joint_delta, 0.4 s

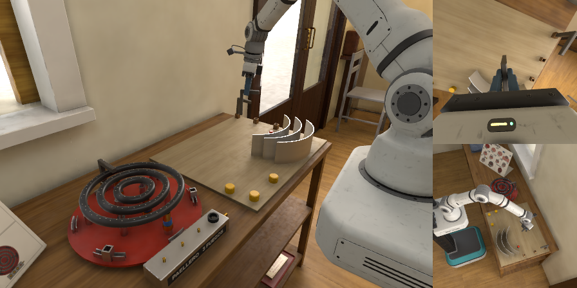R joints 33 47 78 5 49 -57, 625 -346 222, 11 1 -99, 36 -93 3, 12. Torso joints 576. Base. Camera 96 593 535, 52 -72 -46, -81 -59 0

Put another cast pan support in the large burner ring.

R399421653494442427488 B500500500
